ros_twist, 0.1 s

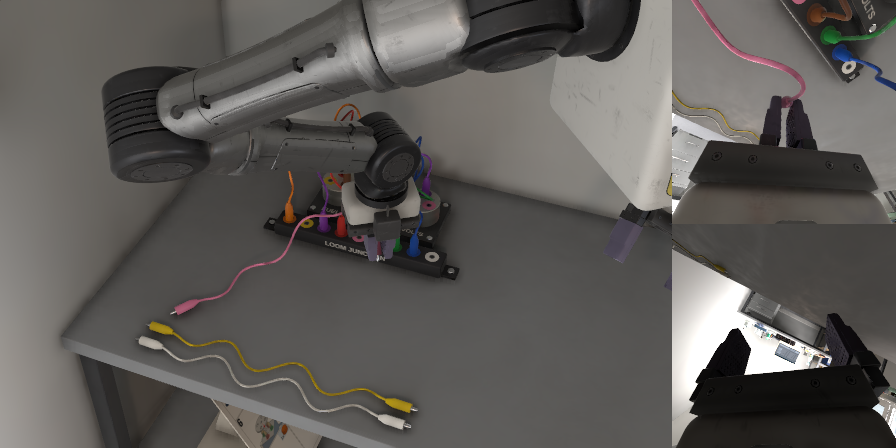R 126 -67 983, -36 61 -71, -31 -79 -52, 94. L 305 237 949, 8 -1 -100, -10 -100 1, 11. Base. Camera -582 568 1827, 71 -22 -66, -29 -96 0

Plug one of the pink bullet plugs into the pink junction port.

right_twist: {linear: {x: 0.000, y: 0.000, z: 0.000}, angular: {x: 0.00, y: 0.00, z: 0.00}}
right_gripper: {position: 0.094}
left_twist: {linear: {x: 0.142, y: -0.002, z: -0.012}, angular: {x: -0.18, y: -0.61, z: -0.70}}
left_gripper: {position: 0.000}
cmd_vel: {linear: {x: 0.000, y: 0.000}, angular: {z: 0.00}}
